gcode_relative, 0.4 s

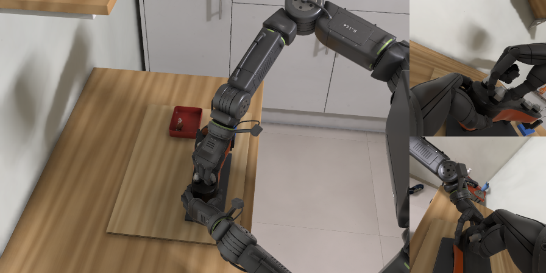R 517 -63 150, 0 -2 -100, 47 88 -2, 5, tips 12 27 104, 15 52 105, 5 36 58, -8 34 52, -17 33 47. L 532 -59 107, -1 -97 -26, -100 1 0, 59, tips 13 -5 104, 17 -77 105, 3 -76 105, -11 -75 102, -23 -73 92. Base. Camera 408 816 1118, 10 -72 -68, -99 -14 0

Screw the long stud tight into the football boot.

T1 G91 G1 X0.2 Y0.0 Z-0.1 A0.1 B0.1 C-35.9 S0.0
T1 M100 (middle) 0.0 0.1 -3.1
T1 M100 (ring) -0.9 -0.1 -1.9
T1 M100 (little) -0.4 0.1 -2.1
T2 G91 G1 X0.0 Y-0.1 Z0.0 A0.0 B0.0 C0.0 S44.3
